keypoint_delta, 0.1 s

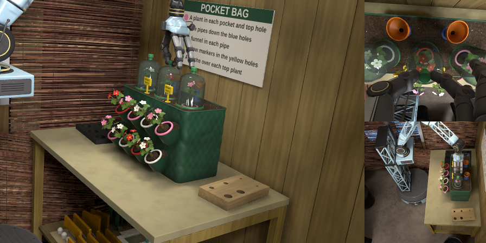R -15 244 1786, 0 100 0, 61 0 -79, 18, tips 0 -23 175, 30 95 176, 0 19 178, -30 94 176. Camera 682, 3 27 96, 99 -11 0

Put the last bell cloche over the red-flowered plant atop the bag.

R500500500503500496497500504t500499500i500500500m500501500r500500500
